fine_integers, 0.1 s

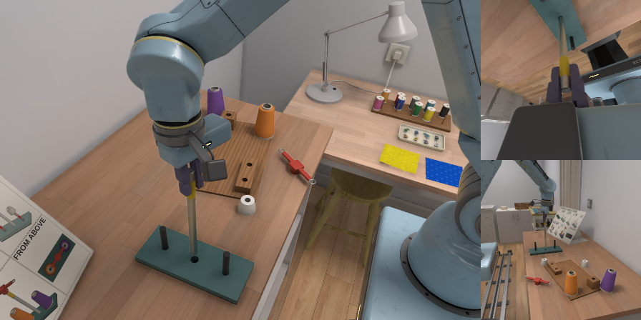R 485 150 213, -11 4 -99, -34 -94 0, 12. Camera 279 465 587, 28 -70 -65, -91 -41 6
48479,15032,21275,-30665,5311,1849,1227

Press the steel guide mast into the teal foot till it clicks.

48503,15132,20875,-30666,5294,1857,16
